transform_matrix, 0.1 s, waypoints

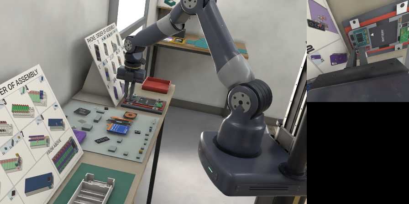R 384 -402 35, 1 0 -100, -94 34 -1, 11. Base. Camera 589 927 584, -21 -90 -39, -98 17 14
matrix: -0.344 -0.939 0.009 0.384 -0.939 0.344 -0.003 -0.402 0.000 -0.009 -1.000 0.035; gripper: 0.011
base: 0.000 0.000 0.000

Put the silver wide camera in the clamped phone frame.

matrix: -0.349 -0.937 0.003 0.384 -0.937 0.349 -0.006 -0.401 0.005 -0.005 -1.000 0.033; gripper: 0.009
base: 0.000 -0.001 0.000
